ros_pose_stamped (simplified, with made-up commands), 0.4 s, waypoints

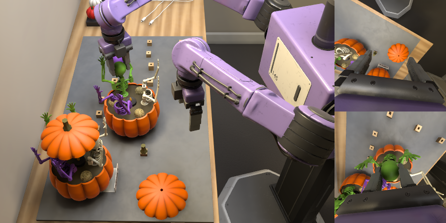R 577 -274 234, -1 3 -100, -96 -29 0, 43. L 424 16 292, 0 0 -100, 0 100 0, 94. Base. Camera 638 666 1100, -15 -63 -76, -97 25 -2
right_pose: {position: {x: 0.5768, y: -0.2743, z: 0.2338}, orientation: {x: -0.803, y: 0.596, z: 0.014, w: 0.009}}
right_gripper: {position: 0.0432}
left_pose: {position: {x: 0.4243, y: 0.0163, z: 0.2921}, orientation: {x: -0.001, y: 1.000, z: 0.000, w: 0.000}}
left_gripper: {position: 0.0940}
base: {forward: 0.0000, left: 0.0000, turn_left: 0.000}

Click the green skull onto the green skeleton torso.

right_pose: {position: {x: 0.5768, y: -0.2744, z: 0.2240}, orientation: {x: -0.803, y: 0.596, z: 0.014, w: 0.009}}
right_gripper: {position: 0.0303}
left_pose: {position: {x: 0.4238, y: 0.0161, z: 0.2924}, orientation: {x: -0.001, y: 1.000, z: 0.000, w: 0.000}}
base: {forward: 0.0000, left: 0.0000, turn_left: -0.001}
